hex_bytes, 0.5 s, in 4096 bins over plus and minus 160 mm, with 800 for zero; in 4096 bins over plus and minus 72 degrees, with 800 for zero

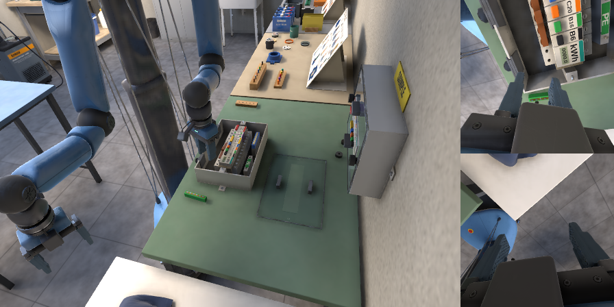R -455 605 347, 0 100 0, -73 0 -68, 94. L -132 622 702, -1 100 0, 72 1 -69, 40. Base. Camera 738, -6 67 74, 100 8 0

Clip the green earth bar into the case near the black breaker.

8008008008008008000004549648FC7FD804D9BAEB800800800
